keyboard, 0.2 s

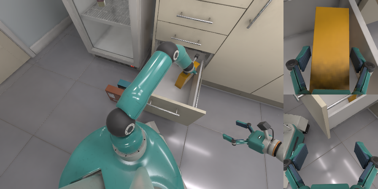R 429 580 119, -44 67 60, 81 1 59, 96. L 384 728 608, 44 75 48, 73 0 -68, 83. Camera 1034, 0 88 47, 100 0 0

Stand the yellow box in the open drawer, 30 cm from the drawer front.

L> x27
